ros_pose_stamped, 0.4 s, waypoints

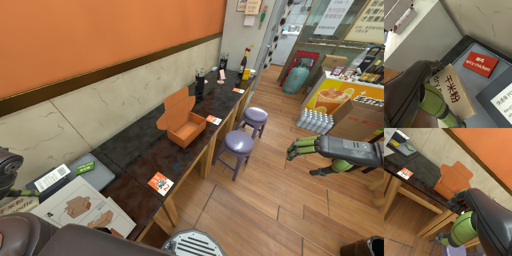R 372 -260 302, 11 24 -96, 39 88 27, 56, tips 15 12 125, 21 82 125, 4 82 125, -12 83 121, -28 85 109. L 75 655 135, 0 1 -100, 86 -52 0, 96, tips 16 17 121, 21 -114 120, 4 -113 122, -13 -113 119, -28 -104 102. Base. Camera 98 20 649, 70 17 -70, 23 -97 0
right_pose: {position: {x: 0.3720, y: -0.2595, z: 0.3017}, orientation: {x: 0.207, y: 0.969, z: 0.131, w: 0.031}}
right_gripper: {position: 0.0556}
right_thumb: {thumb_x: 0.0153, thumb_y: 0.0115, thumb_z: 0.1247}
right_index: {index_x: 0.0209, index_y: 0.0821, index_z: 0.1254}
right_middle: {middle_x: 0.0043, middle_y: 0.0822, middle_z: 0.1250}
right_ring: {ring_x: -0.0122, ring_y: 0.0829, ring_z: 0.1213}
right_little: {little_x: -0.0277, little_y: 0.0846, little_z: 0.1093}
left_pose: {position: {x: 0.0753, y: 0.6548, z: 0.1352}, orientation: {x: -0.871, y: -0.491, z: -0.001, w: 0.003}}
left_gripper: {position: 0.0960}
left_thumb: {thumb_x: 0.0155, thumb_y: 0.0174, thumb_z: 0.1205}
left_index: {index_x: 0.0208, index_y: -0.1141, index_z: 0.1196}
left_middle: {middle_x: 0.0040, middle_y: -0.1133, middle_z: 0.1216}
left_ring: {ring_x: -0.0126, ring_y: -0.1131, ring_z: 0.1186}
left_little: {little_x: -0.0284, little_y: -0.1041, little_z: 0.1024}
base: {forward: 0.0000, left: 0.0000, turn_left: 0.000}

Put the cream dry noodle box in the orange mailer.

right_pose: {position: {x: 0.3734, y: -0.2593, z: 0.3012}, orientation: {x: 0.207, y: 0.969, z: 0.131, w: 0.030}}
right_gripper: {position: 0.0558}
right_thumb: {thumb_x: 0.0155, thumb_y: 0.0115, thumb_z: 0.1248}
right_index: {index_x: 0.0212, index_y: 0.0818, index_z: 0.1253}
right_middle: {middle_x: 0.0043, middle_y: 0.0823, middle_z: 0.1251}
right_little: {little_x: -0.0272, little_y: 0.0854, little_z: 0.1094}
left_pose: {position: {x: 0.1833, y: 0.6165, z: 0.1581}, orientation: {x: -0.969, y: -0.246, z: 0.002, w: 0.002}}
left_gripper: {position: 0.0954}
left_thumb: {thumb_x: 0.0140, thumb_y: -0.0189, thumb_z: 0.1265}
left_index: {index_x: 0.0208, index_y: -0.0939, index_z: 0.1256}
left_middle: {middle_x: 0.0041, middle_y: -0.1021, middle_z: 0.1235}
left_ring: {ring_x: -0.0116, ring_y: -0.1061, ring_z: 0.1206}
left_little: {little_x: -0.0285, little_y: -0.1040, little_z: 0.1026}
base: {forward: 0.0000, left: -0.0001, turn_left: 0.000}
